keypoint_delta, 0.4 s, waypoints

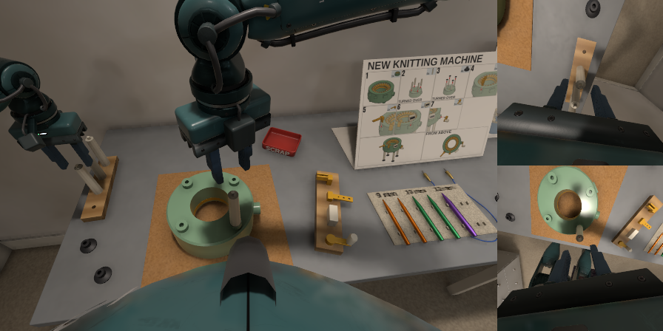R -27 287 245, 2 100 -2, 83 -1 56, 38. L -405 419 377, 0 100 -1, -98 -1 -17, 44. Base. Head 0 49. Camera 551, 0 75 66, 100 0 0

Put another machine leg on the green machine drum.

R500500500 L501540498505499501494499499 B500500500
